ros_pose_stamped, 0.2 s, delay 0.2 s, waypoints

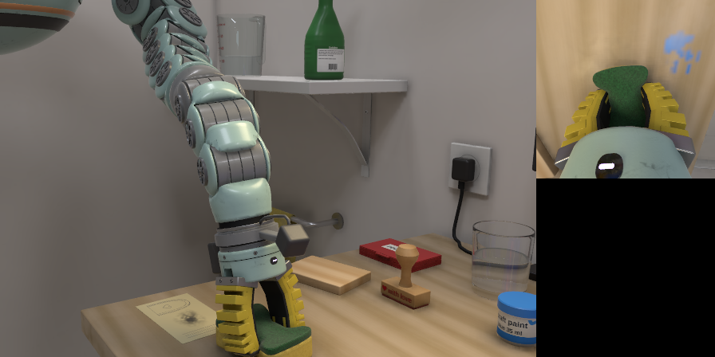R 215 -473 23, 6 -26 -96, -98 -18 -1, 41. Camera -98 -963 309, 53 83 -19, 84 -54 0
pose: {position: {x: 0.2147, y: -0.4731, z: 0.0226}, orientation: {x: 0.762, y: -0.634, z: 0.105, w: 0.082}}
gripper: {position: 0.0407}

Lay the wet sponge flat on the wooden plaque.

pose: {position: {x: 0.2173, y: -0.4689, z: 0.0276}, orientation: {x: 0.763, y: -0.632, z: 0.106, w: 0.085}}
gripper: {position: 0.0361}
